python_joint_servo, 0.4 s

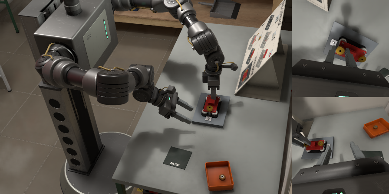R joints 110 27 -124 130 -56 -54 -6, 572 -170 120, 79 14 -59, 18 -98 1, 60. L joints 101 -8 -118 53 -72 26 -13, 622 23 65, 0 0 -100, 24 -97 0, 30. Torso joints 687. Base. Camera 909 -1240 1268, -32 66 -68, 93 34 -10
right.servo_j([1.922, 0.470, -2.161, 2.262, -0.973, -0.950, -0.102])
right.gripper.move(0.060)
left.servo_j([1.770, -0.146, -2.060, 0.925, -1.257, 0.462, -0.231])
left.gripper.move(0.030)
torso.move(0.687)
base.move(0.000, 0.000, 0.000)

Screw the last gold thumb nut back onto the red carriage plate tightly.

right.servo_j([1.923, 0.469, -2.161, 2.261, -0.974, -0.949, -0.102])
left.servo_j([1.763, -0.144, -2.041, 0.918, -1.276, 0.445, 0.672])
